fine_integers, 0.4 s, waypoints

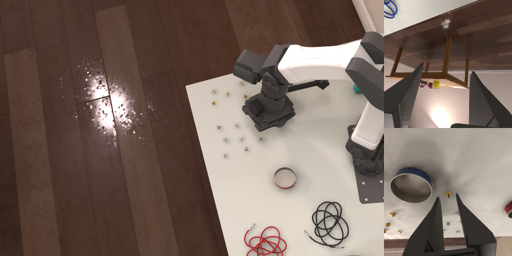R 254 -424 820, 21 14 -97, -48 88 2, 26. L 317 328 931, 59 -30 -75, 46 89 1, 75. Camera 300 287 2205, 11 -45 -88, -99 4 -14
25429,-42428,82035,-7151,28076,1157,2563,31717,32815,93115,5786,23614,-2064,7500

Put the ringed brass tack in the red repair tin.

25369,-42379,81381,-7154,28285,1509,2564,31720,32811,93117,5787,23613,-2065,7500
